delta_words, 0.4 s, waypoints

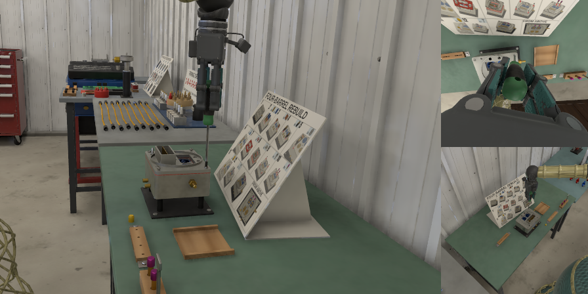R -18 144 950, 0 100 -1, -10 -1 -100, 31. Base. Camera 413, 1 26 97, 100 -6 0

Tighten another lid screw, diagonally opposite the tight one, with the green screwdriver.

R down 2 cw 27 close 31 B500500499
